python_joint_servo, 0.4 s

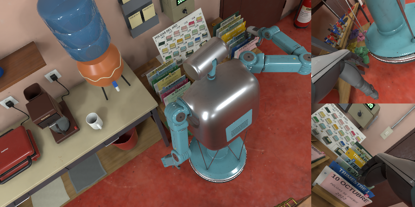R joints 108 136 -103 130 85 -35 -5, 319 -515 929, 26 -1 -96, 96 -4 26, 7, tips 15 36 124, 21 57 126, 4 58 125. L joints -16 14 9 51 83 -40 -128, 104 322 407, -8 12 -99, -57 81 14, 96, tips 15 12 123, 21 -106 124, 4 -106 125. Torso joints 243. Base. Camera -454 494 2327, 48 -15 -87, -56 -81 -17
right.servo_j([1.880, 2.366, -1.806, 2.262, 1.480, -0.604, -0.090])
right.gripper.move(0.007)
right.move_thumb(0.015, 0.036, 0.124)
right.move_index(0.021, 0.057, 0.126)
right.move_middle(0.004, 0.058, 0.125)
left.servo_j([-0.283, 0.238, 0.159, 0.895, 1.442, -0.693, -2.240])
left.gripper.move(0.096)
left.move_thumb(0.015, 0.012, 0.123)
left.move_index(0.021, -0.106, 0.124)
left.move_middle(0.004, -0.106, 0.125)
torso.move(0.243)
base.move(0.000, 0.000, 0.000)

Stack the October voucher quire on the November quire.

right.servo_j([1.896, 2.408, -1.876, 2.259, 1.494, -0.526, -0.170])
